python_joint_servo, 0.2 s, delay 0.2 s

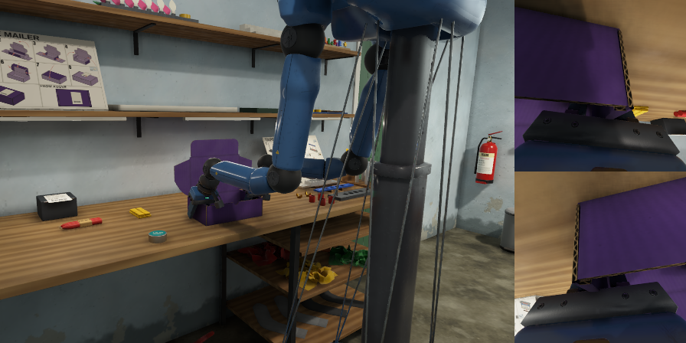R joints -33 5 88 -22 -70 47, 513 -25 24, 51 -9 -85, 18 98 1, 28. L joints 0 1 92 2 -61 -11, 557 211 25, 53 -3 -85, 16 98 7, 38. Torso joints 733. Base. Camera -533 974 424, 70 -69 -17, -70 -71 2
right.servo_j([-0.579, 0.080, 1.528, -0.384, -1.217, 0.826])
right.gripper.move(0.028)
left.servo_j([0.008, 0.019, 1.601, 0.038, -1.071, -0.198])
left.gripper.move(0.038)
torso.move(0.733)
base.move(0.000, 0.000, 0.000)

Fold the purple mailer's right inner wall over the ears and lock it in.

right.servo_j([-0.603, 0.095, 1.464, -0.480, -1.218, 0.851])
right.gripper.move(0.038)
left.servo_j([0.009, 0.015, 1.588, 0.043, -1.045, -0.203])
torso.move(0.731)
base.move(0.000, 0.000, 0.001)
